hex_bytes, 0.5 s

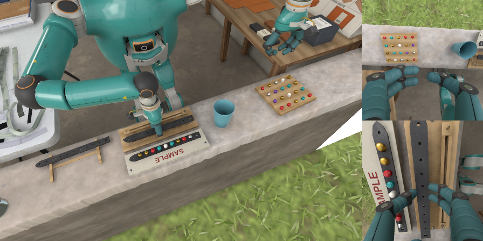R -121 631 405, -2 100 3, -35 -3 94, 20, tips 0 -18 145, 12 19 147, -12 19 146. L 290 433 554, 0 100 0, -93 0 -36, 14, tips 0 16 130, 12 -15 131, -12 -15 131. Base. Camera 679, -4 82 57, 100 5 0

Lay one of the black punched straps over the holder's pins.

81280183B7EE7DC7FAF52800800800800800800800800800800800800800800800E4A800800800800800800800800800800800800
